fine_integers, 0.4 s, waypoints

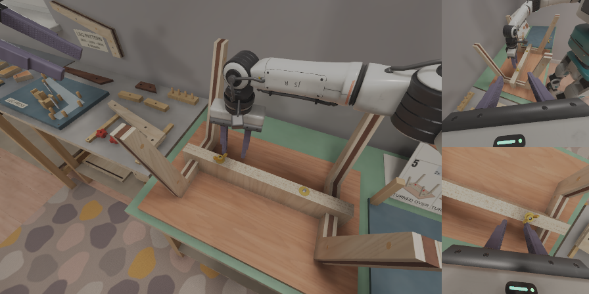R 531 -40 124, 0 1 -100, 25 97 1, 46. L 513 288 411, 3 -82 -57, -100 -3 0, 66. Base. Head 0 50. Camera 148 0 595, 65 0 -76, 0 -100 0
53054,-3955,12433,3960,31156,140,4640,51342,28814,41087,16696,-16230,8752,6581,0,0,0,-6,8679

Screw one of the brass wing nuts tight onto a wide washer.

49565,-3600,12382,-892,31406,80,4587,51312,28788,41113,16699,-16236,8746,6581,-8,-8,-5,-36,8672
